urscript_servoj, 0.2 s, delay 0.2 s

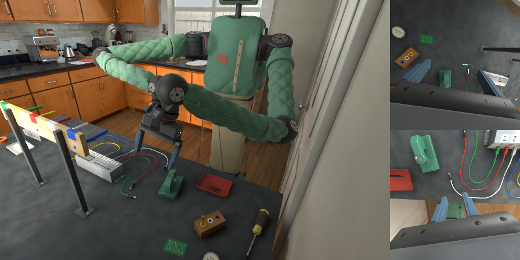R joints 79 52 -91 123 -105 83 -116, 651 -186 989, 8 2 -100, 13 -99 -1, 36. L joints 60 11 -45 82 48 -100 45, 926 -50 1077, 23 -21 -95, -7 -98 20, 110. Torso joints 766. Camera 1341 228 1439, -82 -30 -48, -36 93 3
servoj([1.3845, 0.9088, -1.5865, 2.1403, -1.8343, 1.4465, -2.0252]) # right
rq_move(173) # right
servoj([1.0439, 0.1884, -0.7866, 1.4362, 0.8354, -1.7405, 0.7923]) # left
rq_move(0) # left
set_torso([0.766])

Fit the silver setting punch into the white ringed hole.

servoj([1.3646, 0.7471, -1.5909, 1.9899, -1.9320, 1.3776, -2.1331]) # right
servoj([1.1487, 0.1696, -0.7552, 1.4419, 0.8080, -1.7443, 0.7744]) # left
